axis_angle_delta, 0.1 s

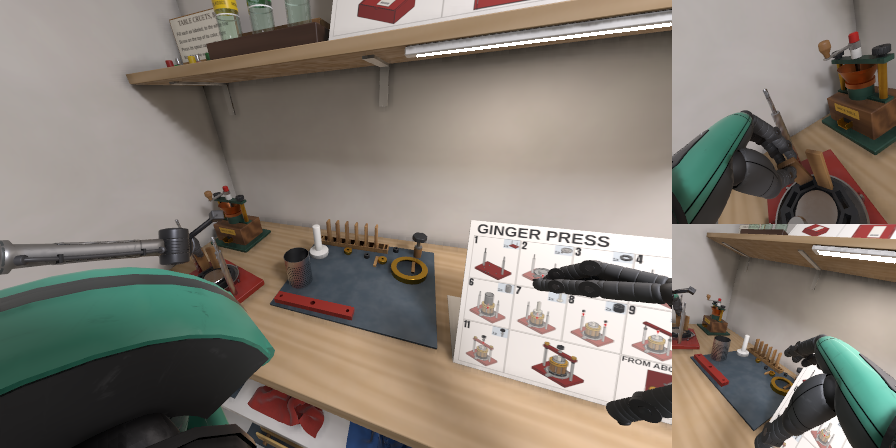R 374 1 272, -4 64 -77, 49 68 54, 96, tips 15 -12 123, 21 106 124, 4 106 125, -13 107 122, -28 104 102. L 168 738 143, 27 41 -87, 18 -91 -37, 3, tips 15 -37 124, 24 -55 125, 6 -55 125, -10 -42 56, -22 -42 51. Base. Head 46 26. Camera 106 66 505, 58 64 -49, 71 -70 -7

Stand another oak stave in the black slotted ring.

right position: 0.0 0.0 0.0
left position: 0.2 -0.2 -0.6; rotation: 0.00 0.63 0.77 1.7; gripper: 0.0; thumb: 0.1 -1.2 -0.4; index: -0.2 0.6 -0.2; middle: 0.0 0.6 -0.3; ring: 0.0 0.0 0.0; little: 0.0 0.0 0.0
base: 0.0 0.0 0.0
head: -0.1 -0.1
